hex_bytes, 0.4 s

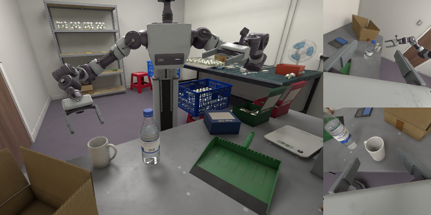R -309 311 541, 51 58 -64, -78 -1 -62, 104. L 214 73 638, -84 18 -52, -54 -16 82, 104. Camera 451, -1 40 91, 100 2 0

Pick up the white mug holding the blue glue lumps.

7697F89148A871E79E000800800800800800800000
